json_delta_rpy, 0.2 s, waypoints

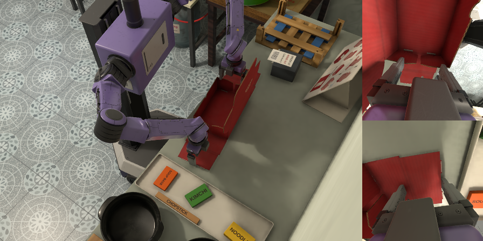R 433 -254 15, 0 6 -100, -3 -100 -6, 94. L 432 110 89, -1 0 -100, -100 6 1, 93. Base. Camera 778 -924 1387, -29 48 -83, 89 45 -6

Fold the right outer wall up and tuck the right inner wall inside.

{"right": {"position": {"x": 2.9, "y": 5.4, "z": 11.9}, "rotation": {"roll": 1.2, "pitch": 0.3, "yaw": 0.2}}, "left": {"position": {"x": 1.2, "y": 1.5, "z": -16.0}, "rotation": {"roll": 0.1, "pitch": -0.1, "yaw": 0.1}, "grip": 1.00}}
